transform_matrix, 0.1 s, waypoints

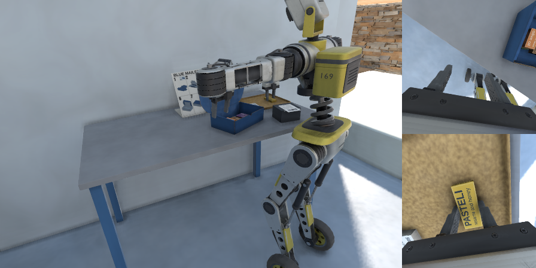R 503 -446 20, 0 0 -100, -40 -92 0, 39. L 303 277 183, 17 0 -99, 0 -100 0, 70. Base. Camera -431 1036 575, 69 -59 -42, -68 -73 -8
right matrix: 0.917 -0.398 -0.005 0.503 -0.398 -0.917 0.002 -0.446 -0.005 0.000 -1.000 0.020; gripper: 0.039
left matrix: 0.985 0.005 0.172 0.303 0.005 -1.000 0.000 0.277 0.172 0.000 -0.985 0.183; gripper: 0.070
base: 0.000 0.000 0.000

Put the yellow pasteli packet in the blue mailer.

right matrix: 0.917 -0.398 -0.005 0.503 -0.398 -0.917 0.001 -0.446 -0.005 0.001 -1.000 0.060; gripper: 0.026
left matrix: 0.984 0.005 0.180 0.303 0.006 -1.000 -0.001 0.277 0.180 0.002 -0.984 0.183
